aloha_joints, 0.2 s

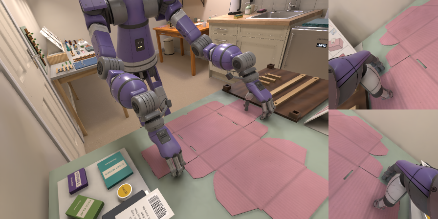R joints 68 8 -25 43 19 -51 8, 670 -155 796, -4 0 -100, 100 9 -4, 62, tips 15 8 125, 21 85 125, 4 85 125, -12 86 122. L joints 57 18 -15 59 18 -58 10, 633 268 796, -4 -1 -100, -100 -9 4, 62, tips 15 -8 125, 21 -85 125, 4 -85 125, -12 -86 122. Torso joints 469. Base. Camera 1016 -284 1261, -78 29 -56, 43 89 -14
[0.994, 0.312, -0.261, 1.034, 0.319, -1.007, 0.168, 0.64, 0.015, -0.008, 0.125, 0.021, -0.085, 0.125, 0.004, -0.085, 0.125, -0.012, -0.086, 0.122, 1.187, 0.133, -0.443, 0.746, 0.332, -0.895, 0.135, 0.64, 0.015, 0.008, 0.125, 0.021, 0.085, 0.125, 0.004, 0.085, 0.125, -0.012, 0.086, 0.122, 0.469, 0.000, 0.000, 0.000]

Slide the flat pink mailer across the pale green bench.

[0.995, 0.314, -0.263, 1.037, 0.321, -1.031, 0.168, 0.65, 0.015, -0.008, 0.125, 0.021, -0.086, 0.126, 0.004, -0.086, 0.125, -0.012, -0.086, 0.122, 1.185, 0.134, -0.445, 0.750, 0.333, -0.921, 0.134, 0.65, 0.015, 0.008, 0.125, 0.021, 0.086, 0.126, 0.004, 0.086, 0.125, -0.012, 0.086, 0.122, 0.468, 0.000, 0.000, 0.000]
